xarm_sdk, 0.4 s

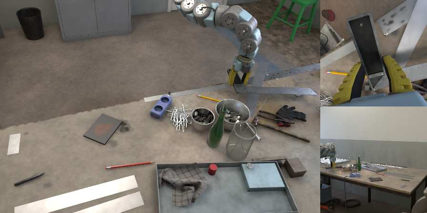R 601 200 67, 0 -1 -100, 27 96 -1, 44. Base. Camera 1410 -551 880, -65 29 -70, 35 93 6
arm.set_servo_cartesian([601.0, 200.3, 66.7, -179.5, 0.1, 164.1])
arm.set_gripper_position(402)
base.move(0.0, 0.0, 0.0)

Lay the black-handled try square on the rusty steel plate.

arm.set_servo_cartesian([646.3, 147.0, 118.6, -179.9, 0.0, 178.5])
arm.set_gripper_position(316)
